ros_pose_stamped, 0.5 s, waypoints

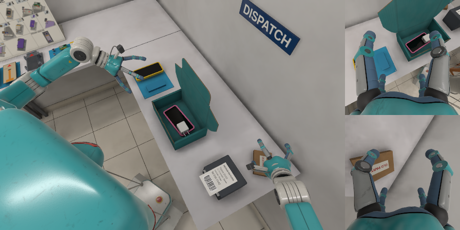R 511 -413 90, 71 28 -65, 69 -48 54, 118, tips 0 -65 123, 65 0 123, 0 66 123, -65 0 123. L 481 178 212, 42 -64 -64, -33 -77 55, 126, tips 0 73 123, 73 0 123, 0 -73 123, -73 0 123. Base. Camera 138 -278 792, 39 33 -86, 56 -83 -6
right_pose: {position: {x: 0.5108, y: -0.4127, z: 0.0898}, orientation: {x: 0.759, y: 0.500, z: 0.408, w: 0.087}}
right_gripper: {position: 0.1176}
right_thumb: {thumb_x: 0.0000, thumb_y: -0.0654, thumb_z: 0.1233}
right_index: {index_x: 0.0652, index_y: 0.0000, index_z: 0.1234}
right_middle: {middle_x: 0.0000, middle_y: 0.0657, middle_z: 0.1231}
right_ring: {ring_x: -0.0652, ring_y: 0.0000, ring_z: 0.1232}
left_pose: {position: {x: 0.4813, y: 0.1785, z: 0.2123}, orientation: {x: 0.902, y: -0.088, z: 0.265, w: 0.329}}
left_gripper: {position: 0.1261}
left_thumb: {thumb_x: 0.0000, thumb_y: 0.0728, thumb_z: 0.1231}
left_index: {index_x: 0.0728, index_y: 0.0000, index_z: 0.1231}
left_middle: {middle_x: 0.0000, middle_y: -0.0726, middle_z: 0.1228}
left_ring: {ring_x: -0.0726, ring_y: 0.0000, ring_z: 0.1234}
base: {forward: 0.0000, left: 0.0000, turn_left: 0.000}

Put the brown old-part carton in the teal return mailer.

right_pose: {position: {x: 0.5268, y: -0.4081, z: 0.0436}, orientation: {x: 0.761, y: 0.497, z: 0.407, w: 0.089}}
right_gripper: {position: 0.1183}
right_thumb: {thumb_x: 0.0000, thumb_y: -0.0656, thumb_z: 0.1230}
right_index: {index_x: 0.0655, index_y: 0.0000, index_z: 0.1235}
right_middle: {middle_x: 0.0000, middle_y: 0.0654, middle_z: 0.1230}
right_ring: {ring_x: -0.0656, ring_y: 0.0000, ring_z: 0.1231}
left_pose: {position: {x: 0.4821, y: 0.1781, z: 0.2118}, orientation: {x: 0.902, y: -0.088, z: 0.264, w: 0.329}}
left_gripper: {position: 0.1260}
left_thumb: {thumb_x: 0.0000, thumb_y: 0.0736, thumb_z: 0.1232}
left_middle: {middle_x: 0.0000, middle_y: -0.0725, middle_z: 0.1228}
left_ring: {ring_x: -0.0721, ring_y: 0.0000, ring_z: 0.1229}
